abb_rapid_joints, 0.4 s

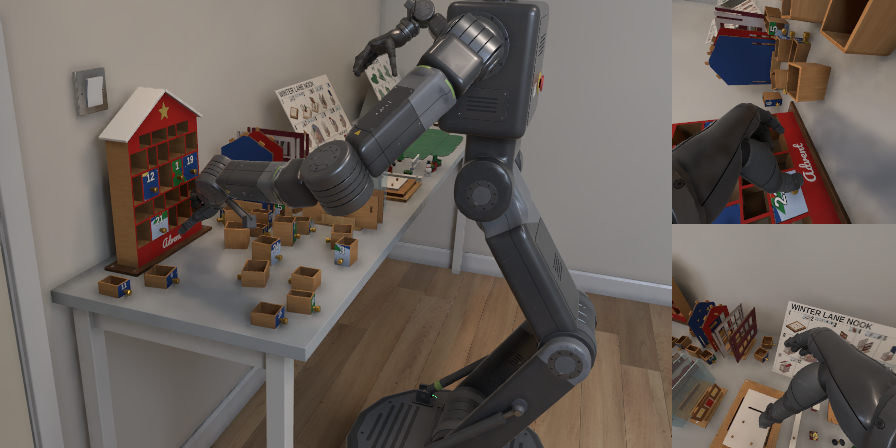R joints 3 61 34 99 90 -89 11, 383 -461 337, 0 50 -86, 100 0 0, 96, tips 15 -12 123, 21 106 124, 4 106 125, -13 107 122, -28 104 102. L joints 36 45 -49 78 93 -31 -104, 573 239 73, 70 2 -71, -4 100 -1, 43, tips 15 -7 124, 15 -86 126, 7 -44 74, -10 -40 66, -21 -39 59. Torso joints 375. Base. Camera -179 1388 587, 32 -88 -35, -94 -35 3
T_ROB_R: MoveAbsJ [3.0,60.8,33.6,99.2,89.8,-89.2,10.8], vmax, fine, tool0;
T_ROB_R: g_MoveTo 96.0;
T_ROB_R: Set_thumb [14.9,-12.0,123.1];
T_ROB_R: Set_index [21.1,105.7,124.2];
T_ROB_R: Set_middle [3.9,106.3,125.3];
T_ROB_R: Set_ring [-12.5,106.7,121.6];
T_ROB_R: Set_little [-28.2,104.4,102.2];
T_ROB_L: MoveAbsJ [35.6,44.5,-49.3,78.2,92.5,-31.5,-103.6], vmax, fine, tool0;
T_ROB_L: g_MoveTo 43.3;
T_ROB_L: Set_thumb [14.9,-6.8,124.4];
T_ROB_L: Set_index [14.7,-86.4,125.5];
T_ROB_L: Set_middle [6.6,-43.8,73.7];
T_ROB_L: Set_ring [-10.0,-40.2,66.1];
T_ROB_L: Set_little [-21.0,-39.1,59.3];
Set_torso [375.2];
Set_base [0.0,0.0,0.0];

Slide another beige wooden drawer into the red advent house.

T_ROB_L: MoveAbsJ [23.6,49.2,-47.6,107.4,46.4,-31.0,-54.2], vmax, fine, tool0;
T_ROB_L: Set_thumb [14.7,-6.9,124.5];
T_ROB_L: Set_index [14.6,-86.4,125.5];
T_ROB_L: Set_middle [6.6,-43.9,73.6];
T_ROB_L: Set_ring [-10.0,-40.1,65.8];
T_ROB_L: Set_little [-20.7,-39.1,59.5];
Set_base [-0.2,0.2,0.0];
